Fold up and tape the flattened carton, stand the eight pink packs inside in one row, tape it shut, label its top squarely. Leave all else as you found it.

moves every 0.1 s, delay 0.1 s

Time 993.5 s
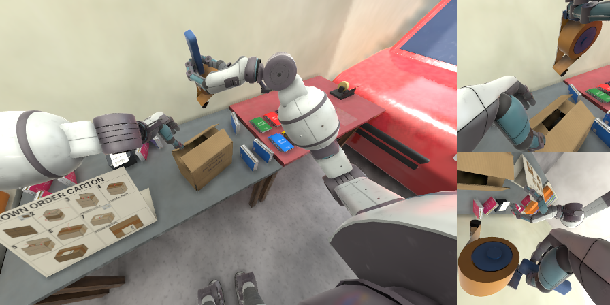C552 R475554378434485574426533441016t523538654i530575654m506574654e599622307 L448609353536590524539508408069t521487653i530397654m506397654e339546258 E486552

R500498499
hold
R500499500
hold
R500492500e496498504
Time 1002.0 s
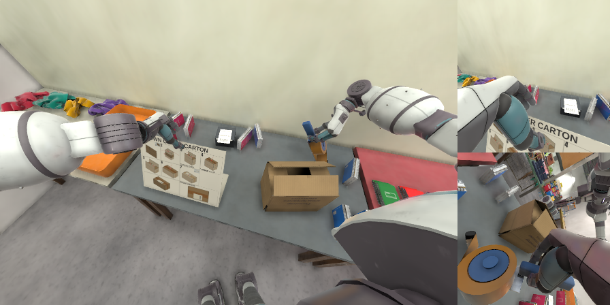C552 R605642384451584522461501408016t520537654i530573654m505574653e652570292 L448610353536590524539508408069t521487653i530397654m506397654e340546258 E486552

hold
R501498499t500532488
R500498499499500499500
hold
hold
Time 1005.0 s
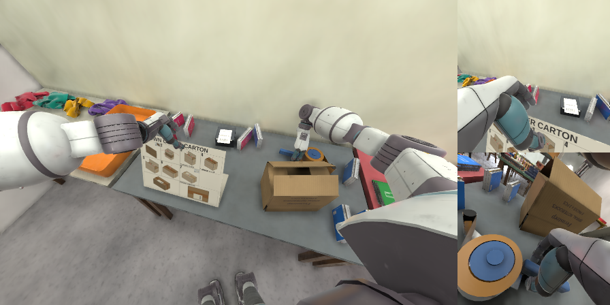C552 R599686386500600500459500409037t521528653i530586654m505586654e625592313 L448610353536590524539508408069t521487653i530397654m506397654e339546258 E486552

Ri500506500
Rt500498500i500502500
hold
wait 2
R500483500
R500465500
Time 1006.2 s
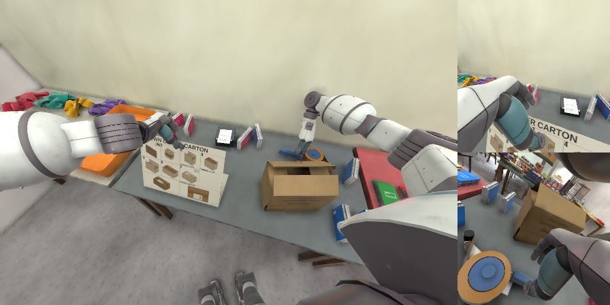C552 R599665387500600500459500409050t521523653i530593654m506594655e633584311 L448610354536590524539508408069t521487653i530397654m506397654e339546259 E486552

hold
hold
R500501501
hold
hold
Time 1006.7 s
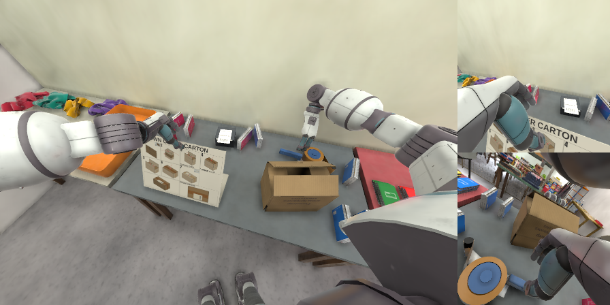C552 R599659386500600500459500409050t521523653i530593654m506594655e634580311 L448610353536590524539508408069t521487653i530397654m506397654e339546258 E486552

hold
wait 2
R500521502501498500500
R500542504501496500500
R500552503
R500546503
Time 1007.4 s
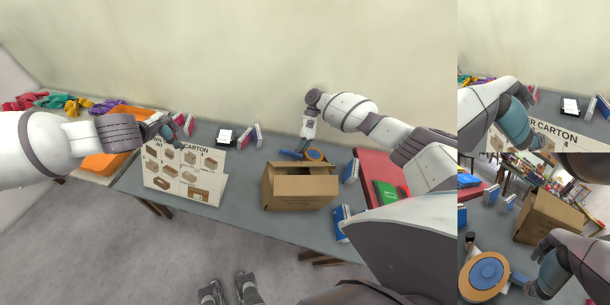C552 R599667387500600500462500408050t521523653i530593654m506594655e631584312 L448610354536590524539508408069t521487653i530397654m506397654e339546259 E486552

R500538500
R500529499
R501515500
hold
hold
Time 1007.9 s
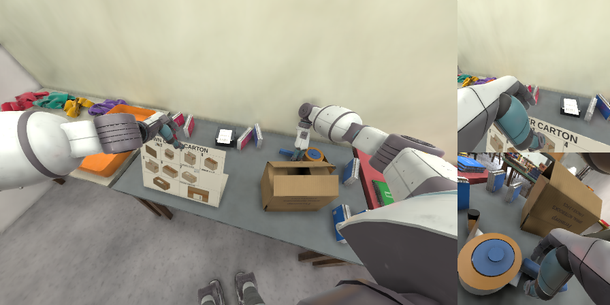C552 R599685388500600500462500407050t521523653i530593654m506594655e624592314 L448610353536590524539509408069t521487653i530397654m506397654e339546258 E486552

Rt500502500i500499500m500498500
Rt500505500i500496500m500495500
Rm500495500
Rt500504500i500496500m500495500
Rt500503500i500496500m500495500
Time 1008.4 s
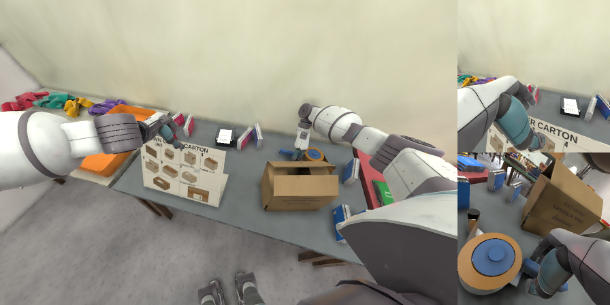C552 R599685388500600500462500407042t521527653i530590654m506589655e625592314 L448610353536590524539508408069t521487653i530397654m506397654e339546258 E486552

Rt500503500i500496500m500495500
Rt500503500i500496500m500495500
Rt500503500i500496500m500495500
Rt500504500i500496500m500495500
Rt500504500i500496500m500495500
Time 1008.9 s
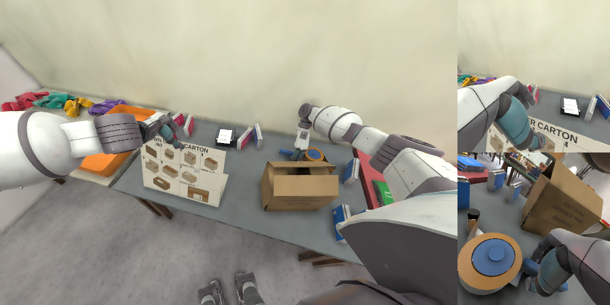C552 R599685388500600500462500407031t522531653i530584654m506581655e625592314 L448610353536590524539508408069t521487653i530397654m506397654e339546258 E486552

Rt500504500i500496500m500495500
Rt500504500i500496500m500500499
Rt500504500i500496500m500501500
Rt500504500i500496500m500502500
Rt500504500i500496500
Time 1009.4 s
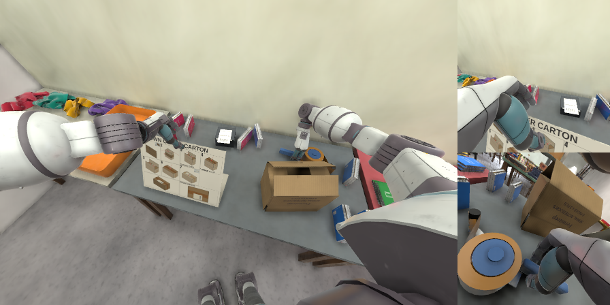C552 R599685388500600500462500407021t522537653i530578654m506579654e625592314 L448610353536590524539508408069t521487653i530397654m506397654e339546258 E486552

Rt500504499i500498499m500498499
Rt501514496i500491497m500495498
Rt502524492i499485495m500492497
Rt503527490i499482493m500491496
R500499500t503527490i499481493
R500495500500499501500m500491497
R501484499503499507500e515490492
R503473499506500514500e526485484
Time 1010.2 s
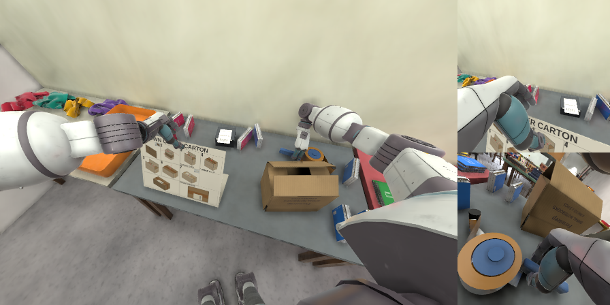C552 R599684387498600501463500407016t521540653i529576654m505576653e625592314 L448610353536590524539508408069t521487653i530397654m506397654e339546258 E486552

R505467498507501517500e529484479
R504467497507500518500e527486479
R503467498508500519500e525487480
R503469499508500519500e522488480
R503469500508500518500e519489482
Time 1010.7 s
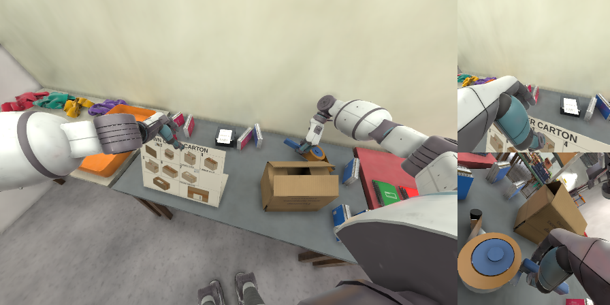C552 R599667387468594513463500407016t522539653i529576654m505576653e638584304 L448610353536590524539508408069t521487653i530397654m506397654e339546258 E486552

R504472499507500518500e516491484
R504473498507500518500e514492485
R503471499508500518500e514492485
R503468499508500518500e513491486
R502466498507500517500t500528490m501494498e512491487
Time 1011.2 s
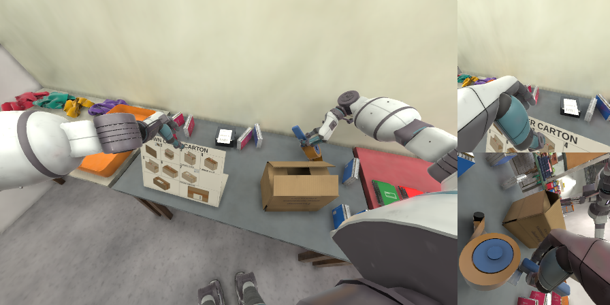C552 R599650387438574525463500407016t523539653i529576654m505575653e647579294 L448610353536590524539508408069t521487653i530397654m506397654e339546258 E486552

R502454500505500512500e512485489
R501451499503499506500e511482492
R500467498501499502500
R500487499500500501500
hold
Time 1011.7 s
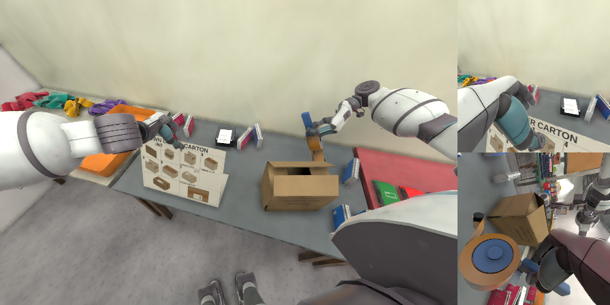C552 R600632387429564529463501407016t523539653i529576654m506575653e652573290 L448610353536590524539508408069t521487653i530397654m506397654e339546258 E486552

hold
hold
hold
hold
hold
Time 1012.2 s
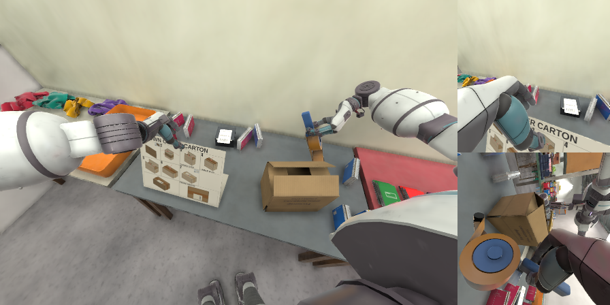C552 R599633387428564529463500407016t523539653i529576654m506575653e652573290 L448609353536590524539508408069t521487653i530397654m506397654e339546258 E486552

R500499499500500499500t499527490
hold
hold
R500499500500500499500
R500488499
R500470499
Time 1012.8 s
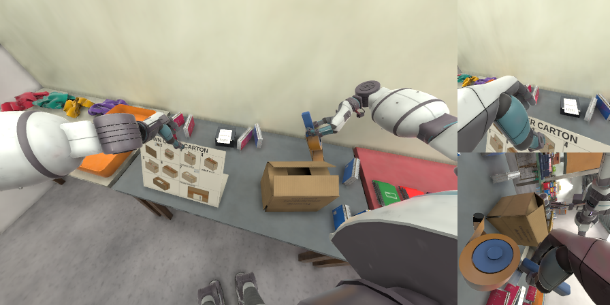C552 R599633387429564529463500407016t523539653i529576654m506575653e652573290 L448610353536590524539508408069t521487653i530397654m506397654e339546258 E486552

R501455499
R500450499
R500451499t498527489m500494498e505482499
R500452500e504483499
R501462500e503488500
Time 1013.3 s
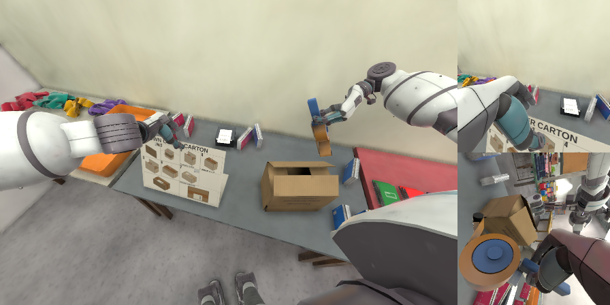C552 R599612387429564529463501407016t523540653i529576654m506575653e655565289 L448610353536590524539508408069t521487653i530397654m506397654e339546258 E486552

R499481499e501495500
Re500499501
hold
R501500500
hold
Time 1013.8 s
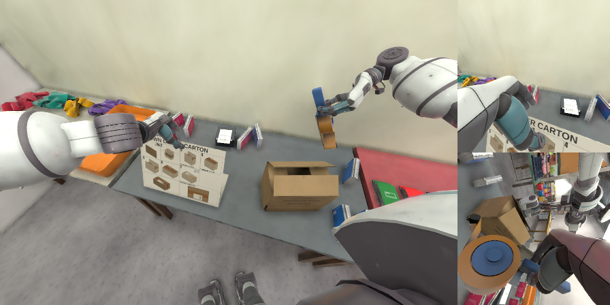C552 R599603387429564529463500407016t521540652i529576654m505576653e655562288 L448610353536590524539508408069t521487653i530397654m506397654e339546258 E486552

B500500499
B499500494
B496501484
B494502472
B492504460
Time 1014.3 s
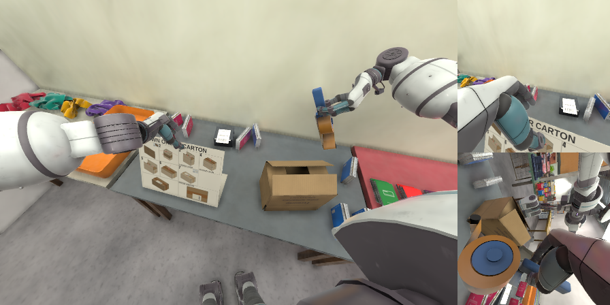C552 R599603387429564529463500407016t521540652i529576654m505576653e656563288 L448610353537590524539508408069t521487653i530397654m506397654e340546258 E486552

B489504450
B487505441
B486506434
B485507427
B484507422
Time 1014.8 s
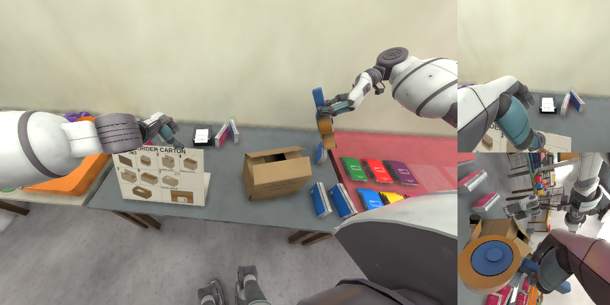C552 R599603387429564529463500407016t521540652i529576654m505576653e655562288 L448610353536590524539508408069t521487653i530397654m506397654e339546258 E486552

B484507419
B483507419
B483507420
B484507422
B485507426
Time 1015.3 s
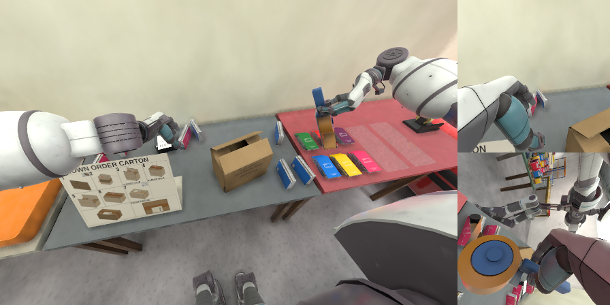C552 R599603387429564529463500407016t521540652i529576654m505576653e655562288 L448610353536590524539508408069t521487653i530397654m506397654e339546258 E486552

B486506433
B488505441
B490504450
Rt499526491m501493498 B492503459
B494502471
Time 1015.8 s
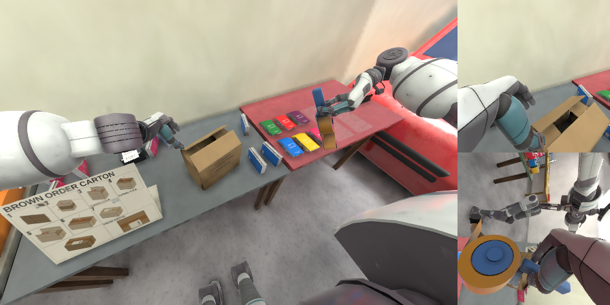C552 R599603387429564529463500407016t521540652i529576654m505576653e655562289 L448610354536590524539508408069t521487653i530397654m506397654e339546259 E486552

B496501482
hold
hold
hold
hold
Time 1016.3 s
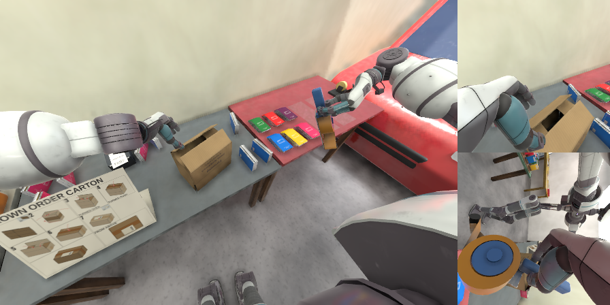C552 R599603387429564529463500407016t521540653i529576654m506576654e655562289 L448610353536590524539509408069t521487653i530397654m506397654e339546258 E486552

hold
hold
R484488502502502502500 L501501500
R466478506504504504500 L501504501
R455478509505506506500 L500505501
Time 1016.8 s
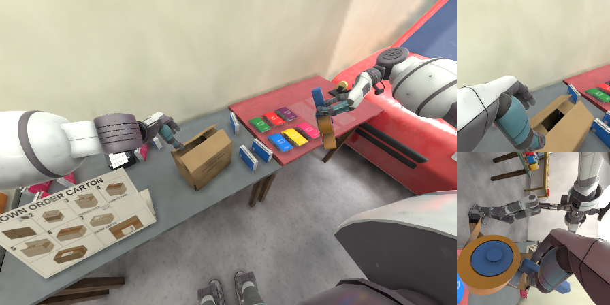C552 R597601387428563530462501408016t521540653i529576654m506576654e655562288 L448610354536590524539508408069t521487653i530397654m506397654e339547258 E486552

R452485509506506507500 L500505501
R450490509506506507500 L501505501
R450491509506506507500e498506502 L502505501
R450493510506506508500e497507503 L502505501
R450494510506506508500e494516504 L501505501
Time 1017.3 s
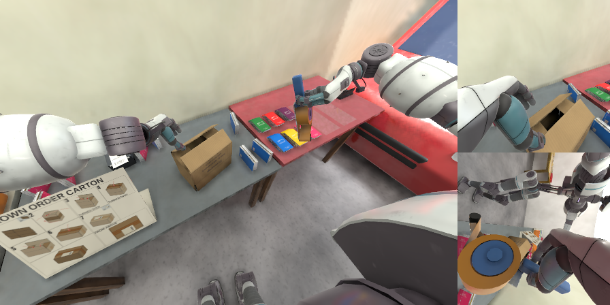C552 R572593393426551543452505412016t521540653i529576654m506576654e655565289 L449613354536590524539508408069t521487653i530397654m506397654e340548259 E486552

R449495509506506508500e488531504 L501504501
R448496509506507508500e485538505 L501505501
R449497509506507508500e485533506 L502505501
R449499510506507508500e485527508 L502507500
R449497510507507508500e484524509 L501503501
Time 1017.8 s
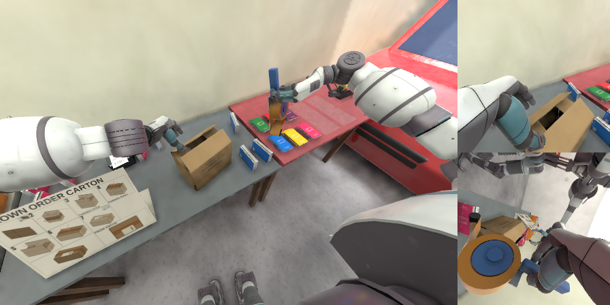C552 R546591399425535556442506419016t521540653i529576654m506577654e649579292 L450616355536590523539508408069t521487653i530397654m506397654e341550261 E486552

R448497510507506507500e481525511 L501504501500499500500
R448499509507506507500e479527512 L501506501
R448499510506507508500e477527512 L501505501
R448500510506507508500e474527512 L501505501
R451499509506506507500e474525512 L502504501
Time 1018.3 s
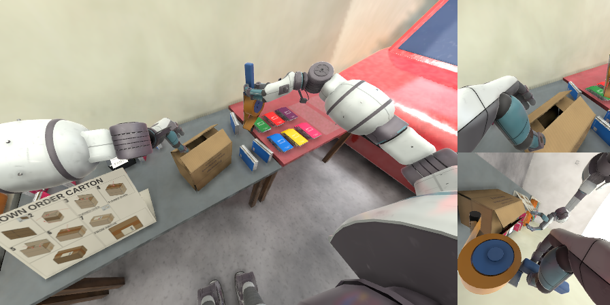C552 R519589405429518568432506427016t521540653i529576654m506576654e638592298 L451618355536590524540508409069t521487653i530397654m506397654e342551262 E486552

R468499504504504504500e483516508 L501503500
R488500501e494507502
Re500500499
hold
hold
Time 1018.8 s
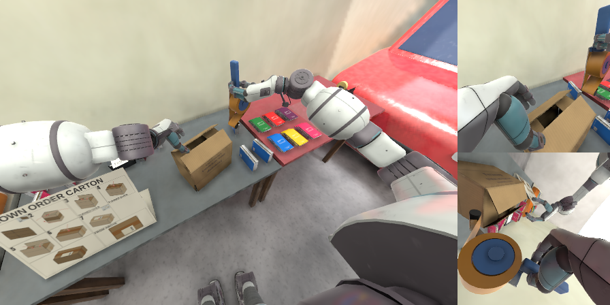C552 R506588408432510573427505432016t521540653i529576654m506577654e631599302 L451619356536590524540508409069t521487653i530397654m506397654e342552263 E486552

hold
R498500501501500500500
R498500501 L499500500
hold
R500499500500500500500
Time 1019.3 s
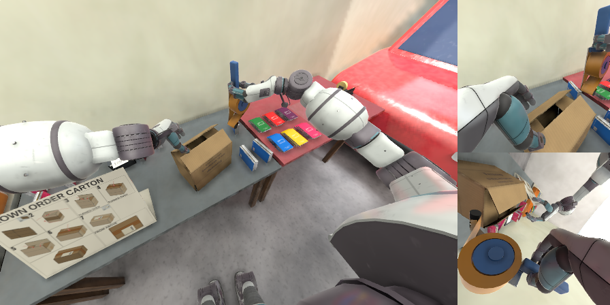C552 R506589408432509573427505432016t521540653i529576654m506577654e630600302 L451619356536590524540508409069t521487653i530397654m506397654e342552263 E486552

hold
hold
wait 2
R500499499
Rt499524491m500493498
hold
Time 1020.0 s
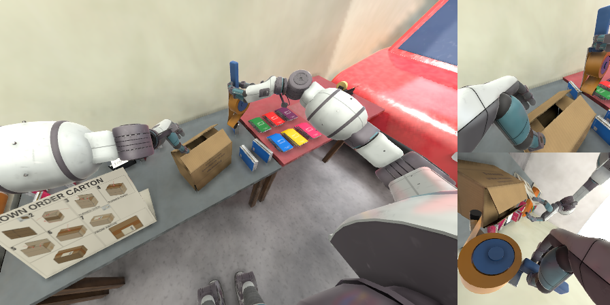C552 R506589408432509573427505432016t521540653i529576654m506577654e630600302 L451619356536590524540508409069t521487653i530397654m506397654e342552263 E486552

hold
hold
hold
R501498499
hold
hold
